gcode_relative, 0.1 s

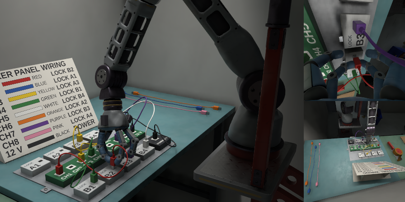R 634 245 37, -26 29 -92, -97 -6 26, 46, tips 18 -30 130, 18 32 130, -18 20 147, -18 -7 142. Base. Camera 50 986 533, 50 -81 -31, -85 -53 1

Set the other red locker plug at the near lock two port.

G91 G1 X-0.5 Y1.0 Z-4.2
